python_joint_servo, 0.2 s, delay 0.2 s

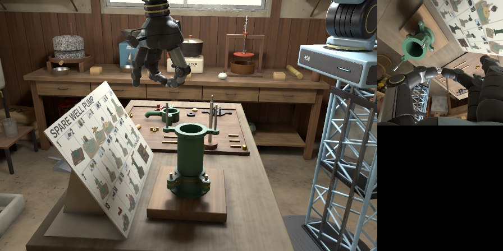R joints -23 40 -10 88 4 62 69, 735 185 1183, -14 -10 -99, 55 -83 0, 7, tips 0 -18 158, 30 100 174, 0 13 160, -30 100 174. Torso joints 706. Base. Camera 859 985 1392, -21 -90 -37, -98 21 2
arm.servo_j([-0.406, 0.702, -0.177, 1.529, 0.067, 1.082, 1.211])
arm.gripper.move(0.007)
arm.move_thumb(0.000, -0.018, 0.158)
arm.move_index(0.030, 0.100, 0.174)
arm.move_middle(0.000, 0.013, 0.160)
arm.move_ring(-0.030, 0.100, 0.174)
torso.move(0.706)
base.move(0.000, 0.000, 0.000)

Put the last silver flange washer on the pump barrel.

arm.servo_j([-0.494, 0.827, -0.143, 1.288, 0.051, 1.223, 1.246])
arm.gripper.move(0.000)
arm.move_thumb(0.000, -0.016, 0.157)
arm.move_index(0.030, 0.100, 0.173)
arm.move_middle(0.000, 0.009, 0.158)
